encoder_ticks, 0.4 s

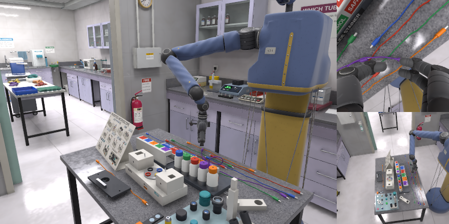R joints 71 60 -115 123 -58 -30 -69, 456 -334 65, 0 0 -100, -81 -59 0, 28, tips 0 -26 159, 15 24 160, -15 24 160. Torso joints 918. Base. Camera 1671 472 690, -71 -65 -27, -67 74 -1
2854,2726,742,3451,1384,1703,1267,28,0,-26,159,15,24,160,-15,24,160,918,0,0,2048

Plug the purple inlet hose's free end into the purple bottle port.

2869,2727,707,3453,1405,1698,895,28,0,-26,159,15,25,160,-15,25,160,918,0,0,2048
